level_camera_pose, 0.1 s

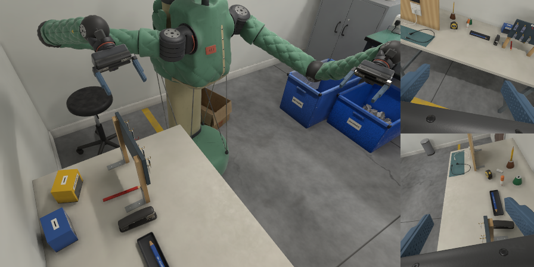R -226 466 699, 52 53 -67, -80 2 -60, 110. L 586 557 802, -68 44 -58, -64 1 77, 110. Base. Camera 985, 1 70 72, 100 -1 0
R443616425552553433420502440110 L646639451432544442436501577110 B500500500

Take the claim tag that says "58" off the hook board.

L646639451432545442436501577110 B454484457
